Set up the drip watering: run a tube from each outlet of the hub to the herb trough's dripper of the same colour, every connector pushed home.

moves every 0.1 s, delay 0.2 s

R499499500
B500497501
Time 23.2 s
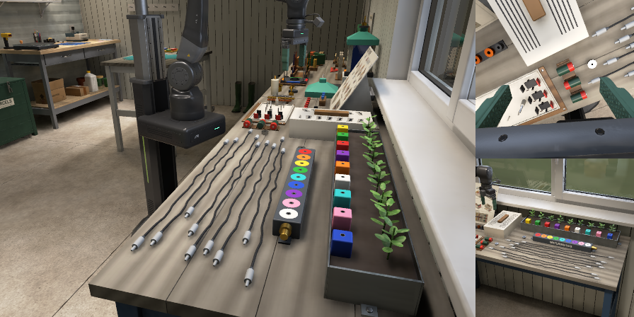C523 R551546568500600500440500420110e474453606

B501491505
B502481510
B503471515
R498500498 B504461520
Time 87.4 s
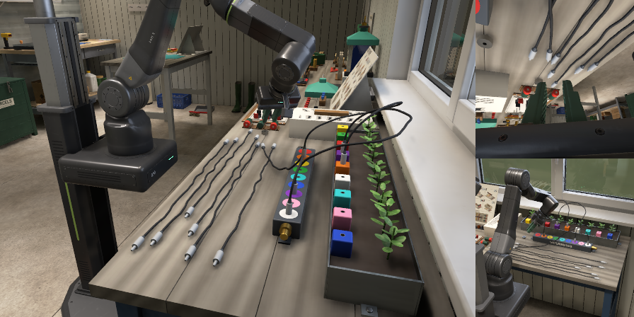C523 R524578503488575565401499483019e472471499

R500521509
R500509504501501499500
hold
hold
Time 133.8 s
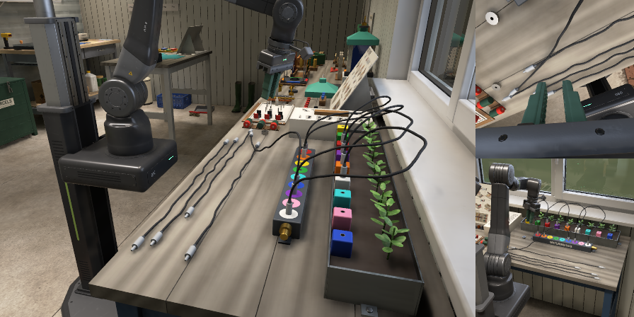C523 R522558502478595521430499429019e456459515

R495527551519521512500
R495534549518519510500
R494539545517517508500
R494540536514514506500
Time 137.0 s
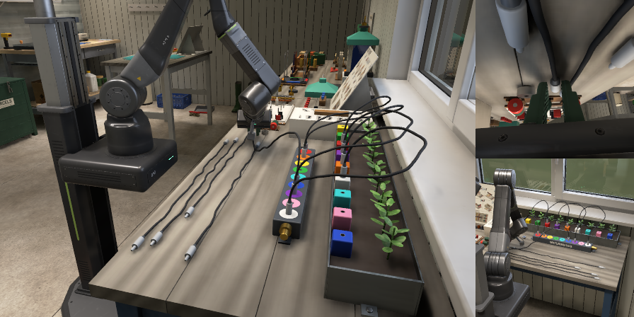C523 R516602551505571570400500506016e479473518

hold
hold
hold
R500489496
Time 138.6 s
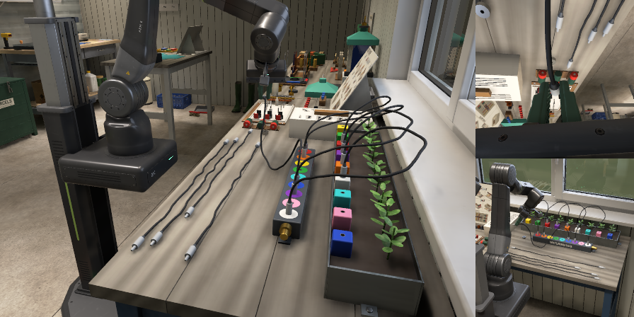C523 R522556512502585552400500504011e448456512

R510466448485499500500
R509467447484499500500
R509469447484498500500
R510471447483498500500
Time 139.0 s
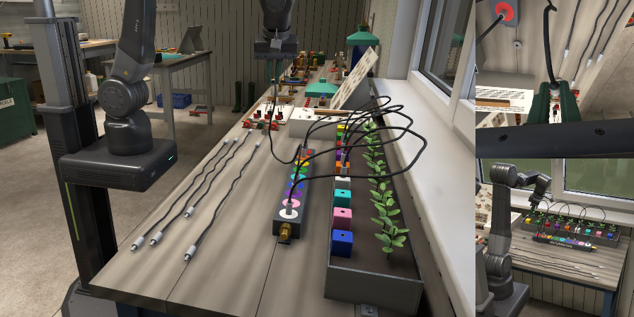C523 R526541490501594533400500502011e446456510

R510474446483498500500
R509476445483498500500
R509478444482498499500
R509480444482498499500
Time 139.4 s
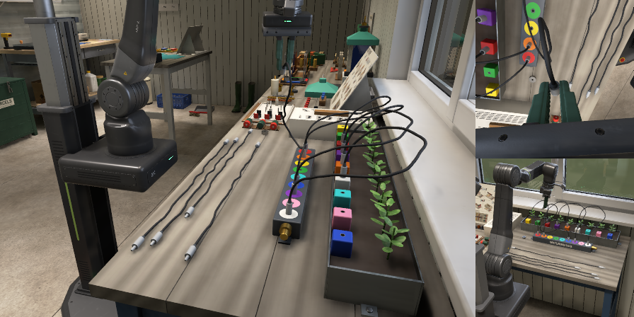C523 R530530467500600509400500500011e450458507

R508482443482498499500
R508486442482498499500
R508488442483498499500
R508491442483498499500
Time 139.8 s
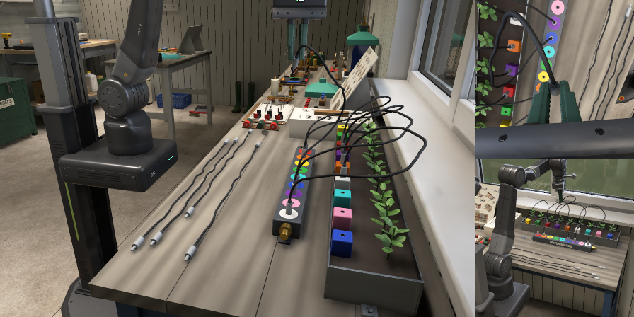C523 R533522442500599484400500497011e455461502

R508494442483498499500
R508497442484498498500
R508500442484498498500
R507504441485498499500
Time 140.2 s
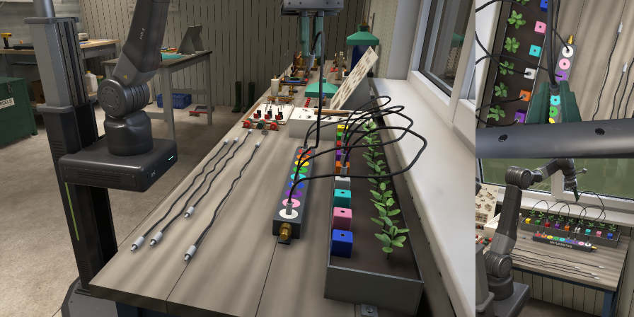C523 R536519417502592462400500495011e461465495

R507509442486498499500
R507515443487498498500
R507521445487498498500
R507530450488499499500
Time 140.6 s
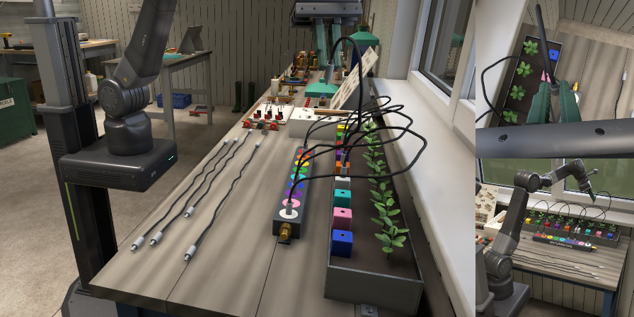C523 R538522392504583444400500493011e467472485

R506540456490499499500
R505549466491499499500
R503555476493498499500
R502558485496499499500
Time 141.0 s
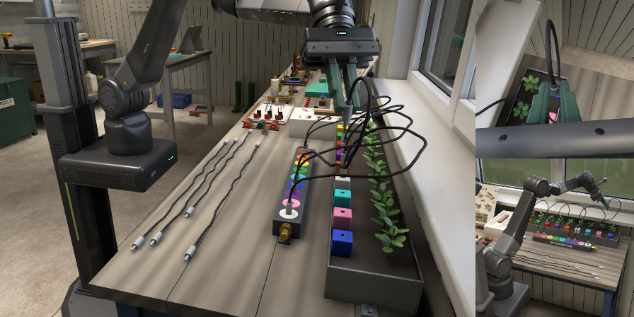C523 R540538372505574432400499492011e473481476

R501557491498499499500
R501551497
R500543500
R499533501
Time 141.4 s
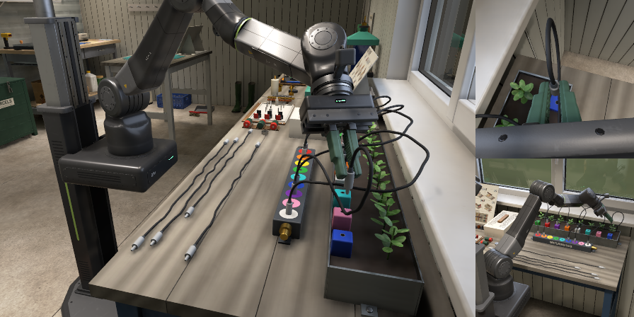C523 R541561367506571430400500491011e477488470

R499525501
R499513501
hold
hold
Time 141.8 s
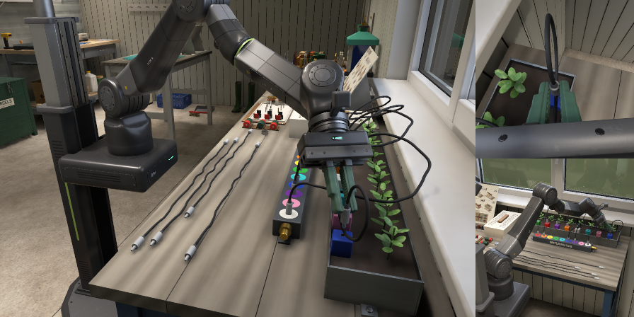C523 R541573367507571430400500491011e479492467

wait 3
R500498502
hold
R499498502
hold
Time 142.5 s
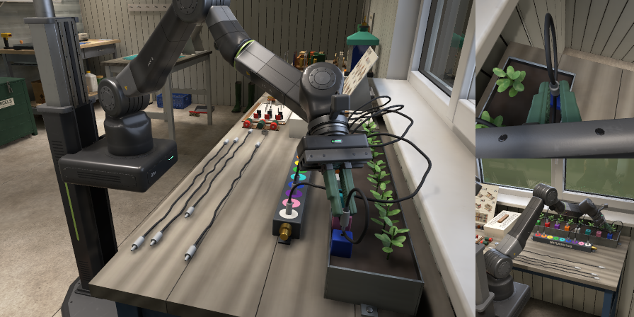C523 R541573367507571430400500491011e480492467

hold
R499501501
R499504501
R499506501
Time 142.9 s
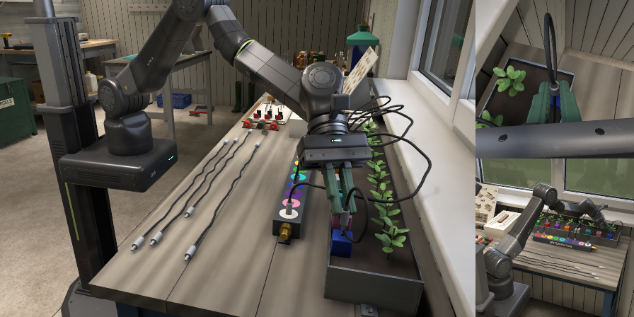C523 R541573367507571430400500491011e479492467

R499506501
R499508501
R499510501
R499513501
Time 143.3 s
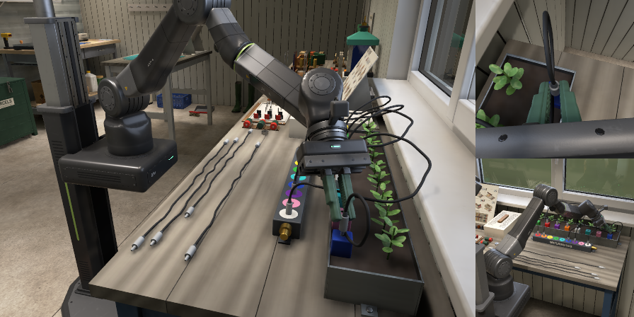C523 R541576367507571429400500490011e480493467

R499516501
R499520501
R499524501
R499523501
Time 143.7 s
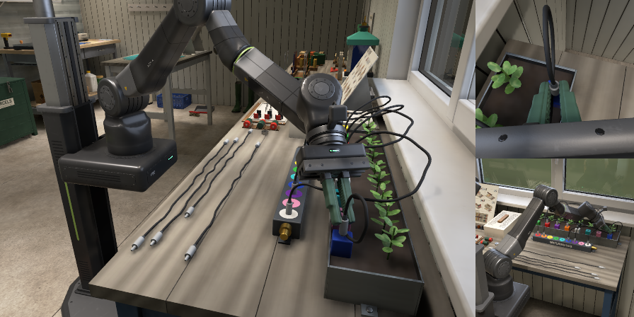C523 R541577368507569428400501490011e481494466

R498519501
R498513501
R498506501
R499501501
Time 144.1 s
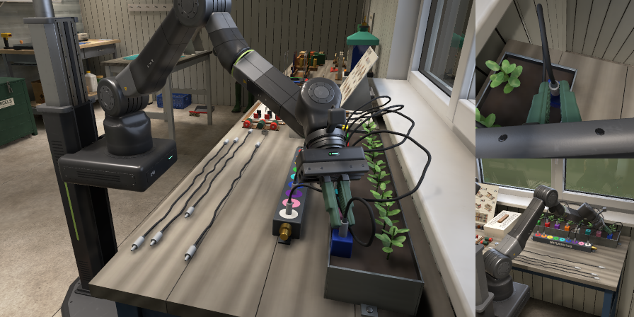C523 R541578367507568427400501490012e481495466

R499497501
R499496501
hold
hold
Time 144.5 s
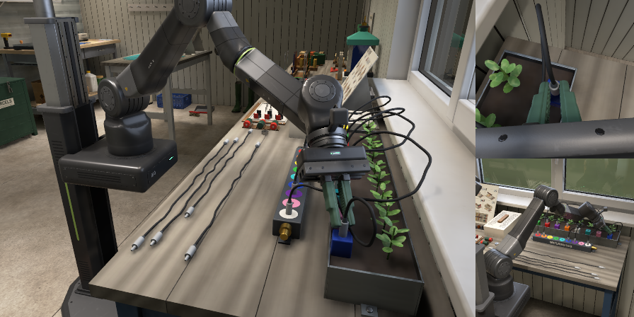C523 R541578367507571430400500491011e481494466

R499496502500500500510
R499496502500500500508
hold
hold
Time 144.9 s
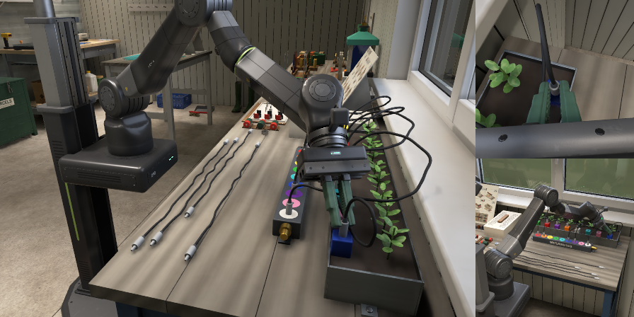C523 R541578367507571430400500490013e481494466

R498495506
R498487513
R497474522
R495464528
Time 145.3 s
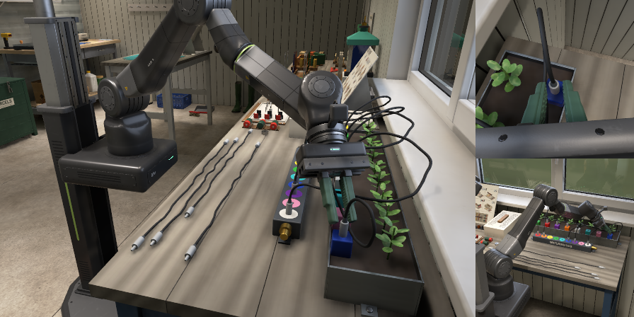C523 R541575370507571430400500490019e479491468

R492457533502501500500
R489454537505502500500
R485458543509503501500
R480465548513503501500
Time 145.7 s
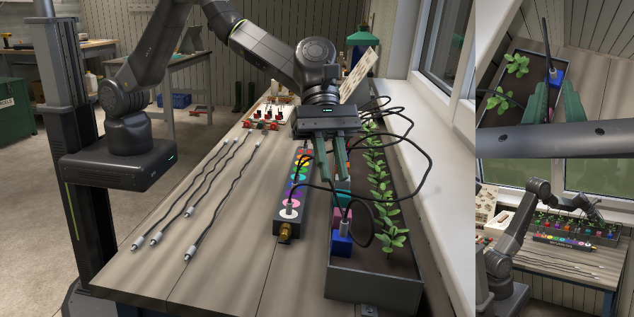C523 R538558383506573432400500492019e473479479

R477473551516503501500
R475480553518504502500
R475487555519505502500
R475493557521505501500
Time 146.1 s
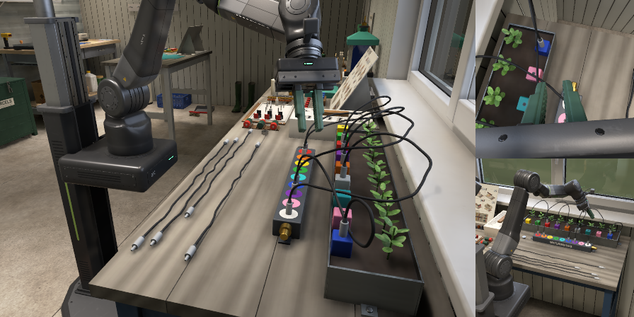C523 R530546404502586448400501496019e462467490

R475498557522505500500
R477501558523506500500
R479504559524506500500
R480506559525506499500
